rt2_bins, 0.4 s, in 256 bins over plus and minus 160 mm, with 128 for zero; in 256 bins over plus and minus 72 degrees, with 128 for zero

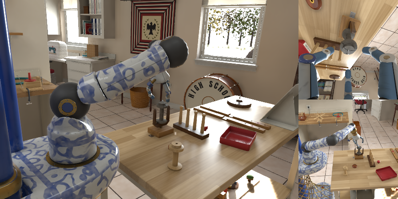R 613 106 208, 34 6 -94, 30 94 17, 81, tips 0 -48 147, 42 24 146, -42 24 146. Base. Camera -257 -593 518, 71 64 -29, 68 -73 4

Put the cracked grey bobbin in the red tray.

0 128 130 109 128 128 128 129 128 133 128 122 124 128 134 125 128 128 128 128
